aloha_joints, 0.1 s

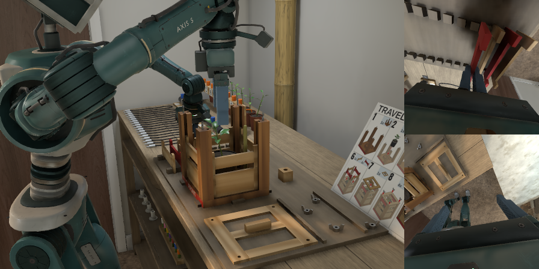R joints 125 56 -97 96 113 -110 43, 423 -299 396, -1 0 -100, 0 -100 0, 110. L joints 100 71 -118 119 77 -86 -23, 356 366 103, -7 25 -97, -95 -30 0, 7. Torso joints 471. Base. Camera 375 -1131 638, 1 94 -33, 100 -3 -4
[1.747, 1.234, -2.063, 2.082, 1.351, -1.498, -0.393, 0.06, 2.188, 0.978, -1.693, 1.674, 1.967, -1.925, 0.745, 1.00, 0.471, 0.000, 0.000, 0.000]

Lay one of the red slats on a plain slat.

[1.859, 1.224, -1.994, 2.091, 1.471, -1.633, -0.414, 0.00, 2.189, 0.977, -1.692, 1.672, 1.967, -1.926, 0.744, 1.00, 0.470, 0.000, 0.000, 0.000]
